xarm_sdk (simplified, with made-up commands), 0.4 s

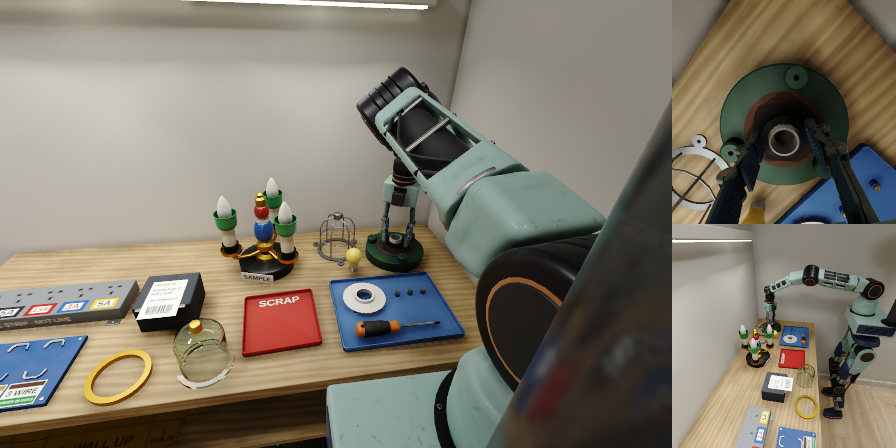R 675 -114 65, 1 0 -100, -54 -84 0, 53. Base. Camera -87 187 580, 85 -13 -51, -14 -99 2
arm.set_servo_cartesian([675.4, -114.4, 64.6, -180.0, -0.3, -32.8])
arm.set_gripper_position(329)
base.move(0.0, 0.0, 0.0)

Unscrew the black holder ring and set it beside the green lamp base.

arm.set_servo_cartesian([674.7, -113.5, 64.8, -180.0, -0.4, 20.9])
arm.set_gripper_position(294)
